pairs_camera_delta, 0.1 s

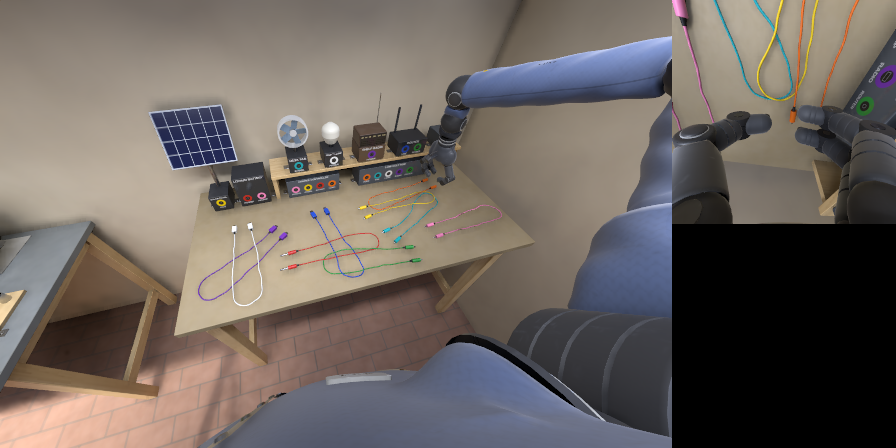R 426 -200 969, 13 55 83, -46 -71 54, 29, tips 0 -26 158, 15 25 160, -15 25 160. Base. Head -15 49. Camera 1562, -1 -65 -76

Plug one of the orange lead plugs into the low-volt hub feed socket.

position x=+24 y=+1 z=+41 rotation rx=+0.9 ry=+1.6 rz=+1.2 thumb thumb_x=+0 thumb_y=+0 thumb_z=+0 index index_x=+0 index_y=+0 index_z=+1 middle middle_x=+0 middle_y=+0 middle_z=+1 | base forward=+0 left=+0 turn_left=+0.0
